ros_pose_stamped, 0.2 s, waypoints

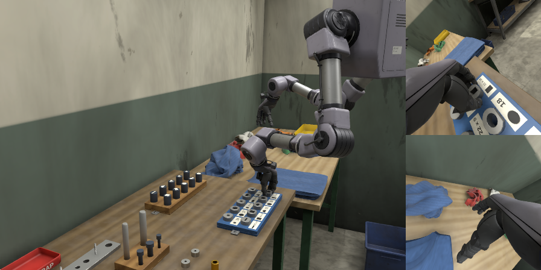R 623 -92 207, -13 -1 -99, 97 -19 -12, 96, tips 15 -12 123, 26 105 124, 5 106 125, -16 106 122, -40 102 103. L 249 229 35, 0 1 -100, -32 95 1, 31, tips 15 -24 124, 23 -70 125, 5 -69 125, -12 -43 56, -28 -40 51. Base. Camera -702 1149 585, 82 -53 -24, -54 -84 0
right_pose: {position: {x: 0.6229, y: -0.0922, z: 0.2069}, orientation: {x: -0.770, y: -0.635, z: 0.052, w: 0.036}}
right_gripper: {position: 0.0960}
right_thumb: {thumb_x: 0.0150, thumb_y: -0.0121, thumb_z: 0.1231}
right_index: {index_x: 0.0259, index_y: 0.1054, index_z: 0.1244}
right_middle: {middle_x: 0.0050, middle_y: 0.1063, middle_z: 0.1253}
right_ring: {ring_x: -0.0161, ring_y: 0.1062, ring_z: 0.1217}
right_little: {little_x: -0.0397, little_y: 0.1020, little_z: 0.1032}
left_pose: {position: {x: 0.2489, y: 0.2286, z: 0.0346}, orientation: {x: -0.161, y: 0.987, z: 0.006, w: 0.003}}
left_gripper: {position: 0.0309}
left_thumb: {thumb_x: 0.0151, thumb_y: -0.0237, thumb_z: 0.1242}
left_index: {index_x: 0.0225, index_y: -0.0698, index_z: 0.1249}
left_middle: {middle_x: 0.0050, middle_y: -0.0695, middle_z: 0.1251}
left_ring: {ring_x: -0.0117, ring_y: -0.0425, ring_z: 0.0561}
left_little: {little_x: -0.0277, little_y: -0.0399, little_z: 0.0511}
base: {forward: 0.0000, left: 0.0000, turn_left: 0.000}

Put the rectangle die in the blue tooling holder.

right_pose: {position: {x: 0.6227, y: -0.0921, z: 0.2064}, orientation: {x: -0.770, y: -0.635, z: 0.052, w: 0.036}}
left_pose: {position: {x: 0.2533, y: 0.2353, z: 0.0639}, orientation: {x: -0.162, y: 0.987, z: 0.007, w: 0.003}}
left_gripper: {position: 0.0368}
left_thumb: {thumb_x: 0.0150, thumb_y: -0.0199, thumb_z: 0.1243}
left_index: {index_x: 0.0226, index_y: -0.0739, index_z: 0.1251}
left_middle: {middle_x: 0.0050, middle_y: -0.0734, middle_z: 0.1252}
left_ring: {ring_x: -0.0117, ring_y: -0.0412, ring_z: 0.0560}
left_little: {little_x: -0.0273, little_y: -0.0395, little_z: 0.0510}
base: {forward: -0.0003, left: 0.0000, turn_left: 0.000}
